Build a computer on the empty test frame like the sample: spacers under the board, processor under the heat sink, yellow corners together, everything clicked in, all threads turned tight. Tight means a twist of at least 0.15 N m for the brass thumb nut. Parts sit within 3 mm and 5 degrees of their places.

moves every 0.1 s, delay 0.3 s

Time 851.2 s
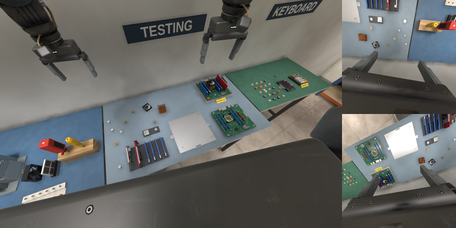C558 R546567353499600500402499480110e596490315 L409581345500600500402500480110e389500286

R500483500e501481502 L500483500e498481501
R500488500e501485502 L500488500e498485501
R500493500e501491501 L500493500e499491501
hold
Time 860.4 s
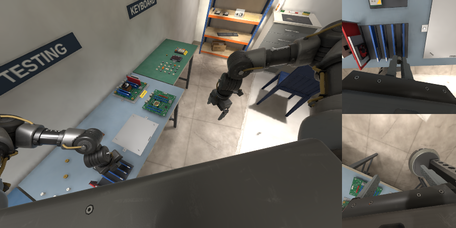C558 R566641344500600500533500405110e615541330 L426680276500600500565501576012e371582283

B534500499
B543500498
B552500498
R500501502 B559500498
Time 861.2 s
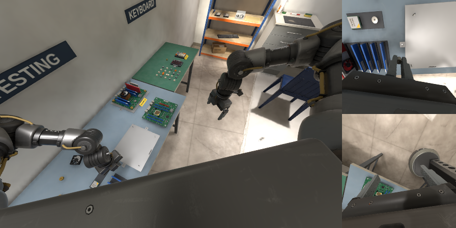C558 R565641345500600500533500405110e615541330 L426680276500600500565500576012e371583284

L500500501 B567500498
B563500498
B558500498
B551500498
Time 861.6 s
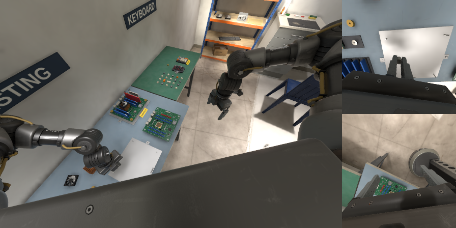C558 R565641344500600500533500405110e616541325 L426680276500600499565501576012e372583279

B541500498
B531500499
B520500499
B509500500
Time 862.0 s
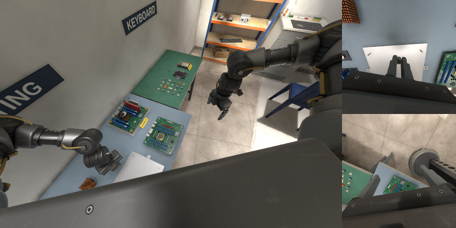C558 R566641344500600500533500405110e616541328 L426680275500600499565501576012e372582282

hold
hold
hold
hold
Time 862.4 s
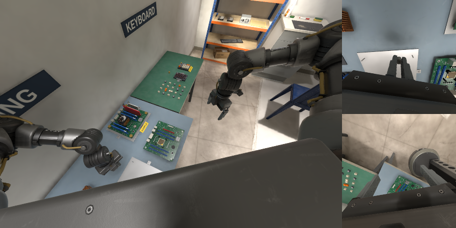C558 R566641344500600500533500405110e616541328 L426680275500600499565501576012e371582282

hold
hold
hold
hold
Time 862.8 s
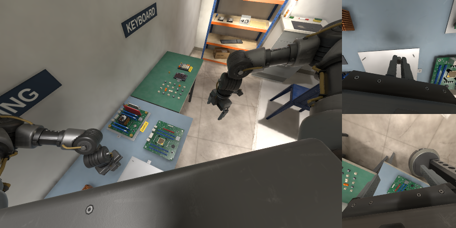C558 R565641345500600500533500405110e615541330 L426680276500600500565500576012e371583283

L504501499
L510503499501500500500
L518505498
L526507495
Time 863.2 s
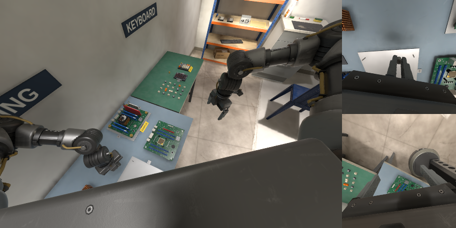C558 R565641345500600500533500405110e615541330 L426680276500600500565500576012e371583284

L536509493500499500500
L544509492
L553509491500499500500
L559509490500499500500e572523527
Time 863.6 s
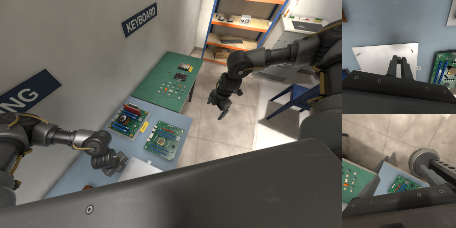C558 R566641345500600500533500405110e616541329 L435683274500600500565500576012e378587288

L560509490500499500500e575521521
L559509490500499500500e574517515
L554509490500498500500e571508512
L548509491e561504507
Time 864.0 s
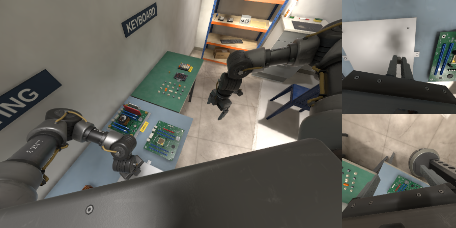C558 R565641345500600500533500405110e615541329 L460687270500600500563500577012e410599301

L539509493
L530509494
L520509497
L512508498
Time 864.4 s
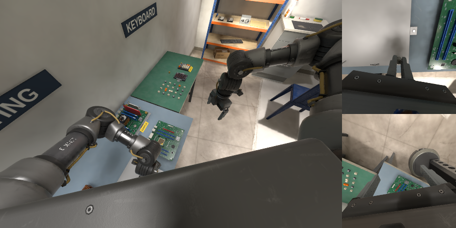C558 R565641345500600500533500405110e615541329 L478690267500600500562500578012e431601304

L505505499
L501502499
L500501500
hold
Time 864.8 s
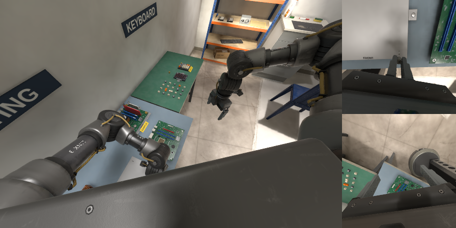C558 R565641345500600500533500405110e615541329 L486694266500600500562500578012e441605301

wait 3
L498501500
L497501501
L495502502
L495502503
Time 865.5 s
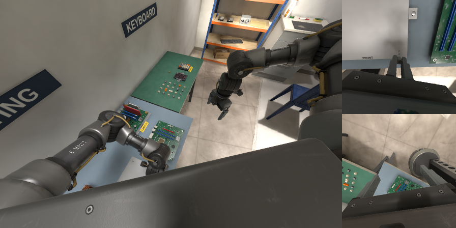C558 R565641345500600500533500405110e615541329 L486694266500600500562500578012e441605301

L496503503
L498504501
L500506500
L500506499
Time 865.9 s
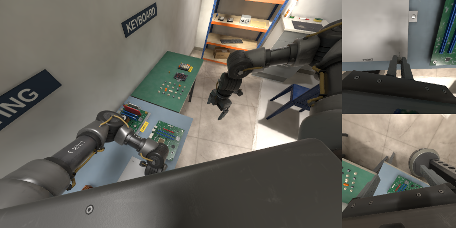C558 R565641345500600500533500405110e615541329 L485695267500600500562500578012e438605301

L500506500
L499506500
L500506500
L500506499
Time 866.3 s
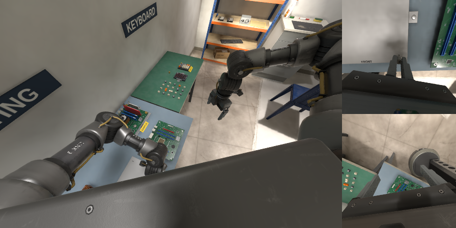C558 R565641345500600500533500405110e615541329 L484697267500600500562500578012e438607301

L500506500
L500506500
L500505500
L500505500
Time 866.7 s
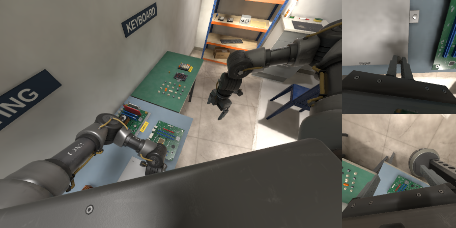C558 R565641345500600500533500405110e615541329 L484700267500600500562500578012e437608299

L500506500
L499506500e494507495
hold
L500501499
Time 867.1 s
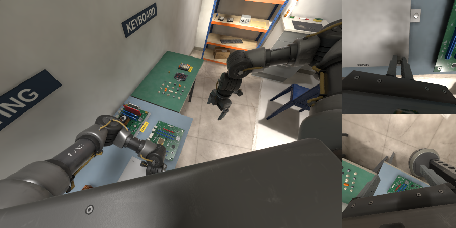C558 R565641345500600500533500405110e615541329 L484702267500600500562500578012e437609299

hold
hold
L500500500
hold
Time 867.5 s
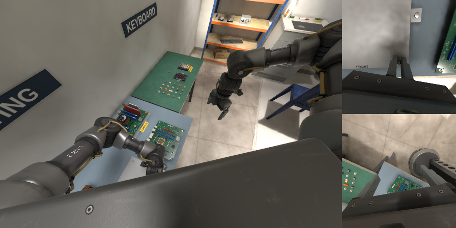C558 R565641345500600500533500405110e615541329 L484703267500600501562500578012e436611297

hold
hold
L500500500500500500512
hold
L499500500
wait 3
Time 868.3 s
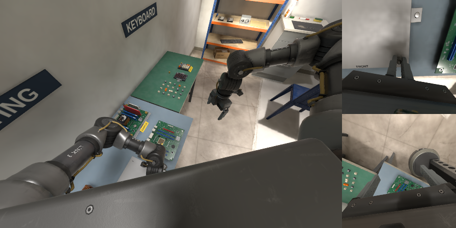C558 R565641345500600500533500405110e615541329 L484703267500600500562500578019e436611297

L501495500
L501490500499499499500
L501484500
L499481500500500500500
L500482500
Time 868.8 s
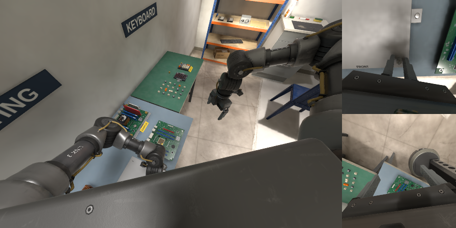C558 R565641345500600500533500405110e615541329 L484702267500600500562500578024e435610298

L500487500
L500493499
hold
hold
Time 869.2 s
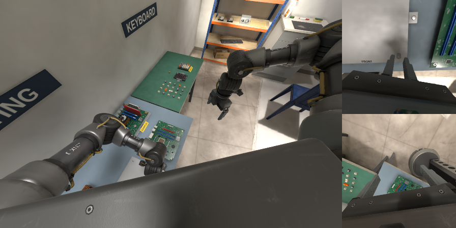C558 R565641345500600500533500405110e615541329 L484695267501600500562500579024e436607300

hold
B500500503
B499500511
B498500523
B496500536
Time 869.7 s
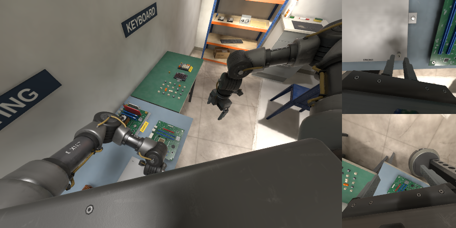C558 R565641345500600500533500405110e615541329 L484694267500600500562500579024e437606301

R497499500 B495500548
B494500558
B494500566
R499500500 B493500573
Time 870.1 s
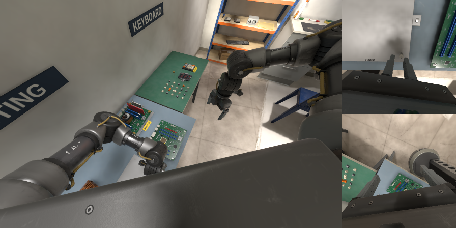C558 R565641345500600500533500405110e615541329 L484694267500600500562500579024e436606301

B493499577
B492499581
L499500499 B492499581
B492499580
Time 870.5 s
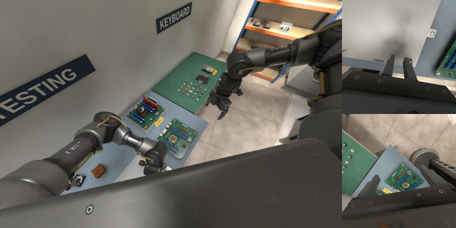C558 R565641345500600500533500405110e612541332 L484694267500600500562500579024e434606298

B493499576
B493499572
B494499565
B495500555
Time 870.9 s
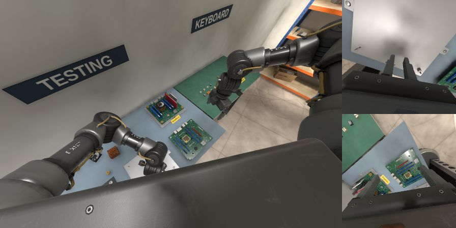C558 R565641345500600500533500405110e615541330 L484694267500600500562500579024e437606301

B496500545
R501500500 B496500535
B498500523
R502500499 L501500500 B499500510
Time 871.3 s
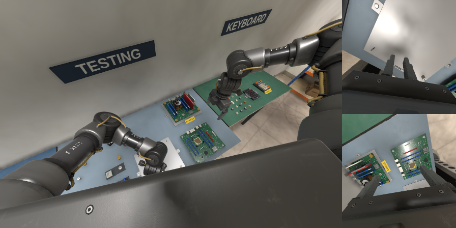C558 R565641345500600500533500405110e615541330 L484694267500600500562500579024e437606301

R502500499
hold
hold
hold
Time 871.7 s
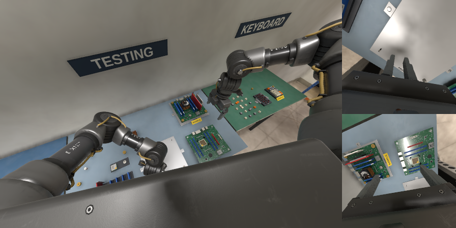C558 R565641345500600500533500405110e615541330 L484694267501600500562500579024e437606301

hold
L495499500500502500508
L491499501500503500500
L482498501500506500500
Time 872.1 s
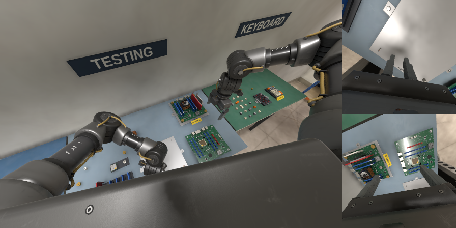C558 R565641345500600500533500405110e615541329 L484694267500600500562500579024e436606301

L474497502500509500500
L464496503500513500500
L455496503500517500500
L447496504500520500500
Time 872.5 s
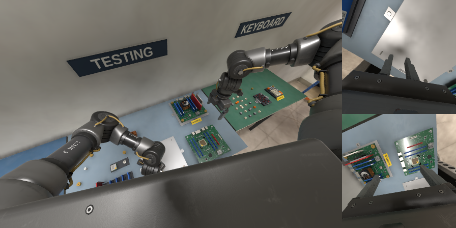C558 R565641345500600500533500405110e615541329 L480694267500600500565500576032e432606301

L442496504500521500500e428490482
L439497505500522500500
L438497503500523500500e421486464
L438498504500523500500e424483456
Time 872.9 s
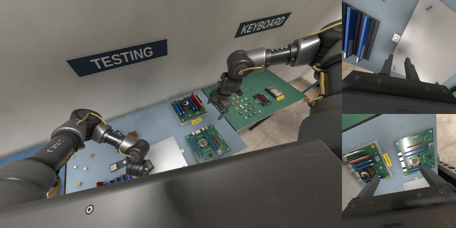C558 R565641345500600500533500405110e615541329 L463692268500600500581500559032e414601301

L439499504500523500500
L438500504500523500500
L438501505500524500500
L439503505500524500500
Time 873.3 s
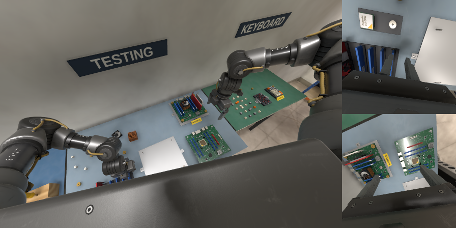C558 R565641345500600500533500405110e616541329 L438691270500600500595500531032e383595287

L439504504500523500500e464481450
L438505504500523500500e470482453
L439505504500523500500e477481462
L441504505501523500500e484482472
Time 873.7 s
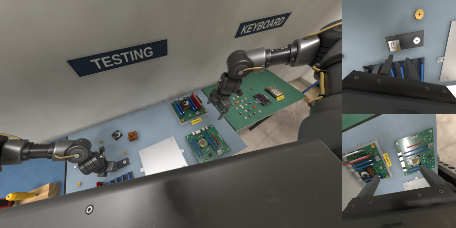C558 R565641345500600500533500405110e615541329 L410692272500600499600500494032e357583262

L443504504501522500500e488484478
L451504503500519500500e492490483
L458504503500516500500e495497484
L468506502500512500500e497500489
